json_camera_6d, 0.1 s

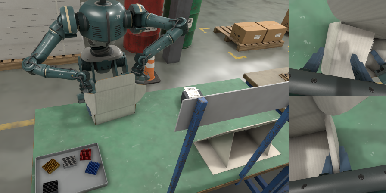R -294 93 1193, 17 96 20, -88 24 -40, 9. L -85 -17 1246, -31 91 27, -78 -8 -62, 62. Base. Camera 1679, 9 -76 -65
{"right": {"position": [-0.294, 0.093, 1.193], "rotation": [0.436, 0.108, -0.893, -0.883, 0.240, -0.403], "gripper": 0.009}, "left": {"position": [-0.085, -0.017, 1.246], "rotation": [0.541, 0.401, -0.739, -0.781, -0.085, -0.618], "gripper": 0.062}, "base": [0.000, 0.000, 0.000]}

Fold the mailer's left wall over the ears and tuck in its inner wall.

{"right": {"position": [-0.293, 0.093, 1.194], "rotation": [0.434, 0.101, -0.895, -0.884, 0.242, -0.401], "gripper": 0.000}, "left": {"position": [-0.095, -0.003, 1.253], "rotation": [0.526, 0.336, -0.781, -0.824, -0.027, -0.566], "gripper": 0.062}, "base": [0.000, 0.000, 0.000]}
